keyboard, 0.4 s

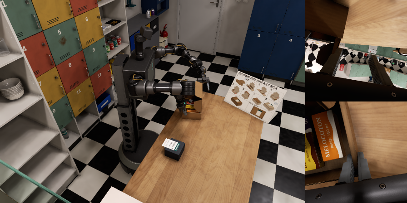R 236 1243 1322, 34 94 -7, -18 0 -98, 9. L 439 1193 1577, 6 43 -90, 100 0 7, 56. Base. Camera 1305, -2 64 77, 100 3 0

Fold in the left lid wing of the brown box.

R> x9 L> a31 s30 e10
